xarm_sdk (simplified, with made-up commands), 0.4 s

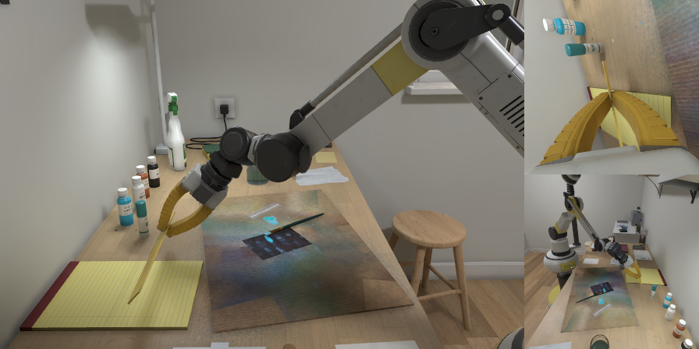R 780 251 838, 49 47 -73, -53 -51 -68, 0. Camera 44 673 1287, 66 -65 -36, -70 -71 -1
arm.set_servo_cartesian([779.6, 250.6, 837.7, -137.3, -0.1, -45.8])
arm.set_gripper_position(2)

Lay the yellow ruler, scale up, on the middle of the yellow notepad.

arm.set_servo_cartesian([804.9, 316.1, 810.9, -136.8, -0.1, -45.0])
arm.set_gripper_position(0)
